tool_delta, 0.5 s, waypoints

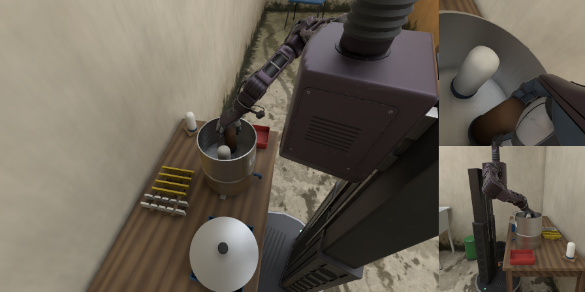R -6 589 539, 0 100 0, -97 0 -24, 45, tips 12 10 105, 18 68 106, 4 67 106, -11 64 102, -23 67 92. Base. Camera 810, -6 77 63, 100 8 0

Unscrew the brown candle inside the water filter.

R500499501500500469481t503537489i499480495m500489497r500498500l500497500 B500500500
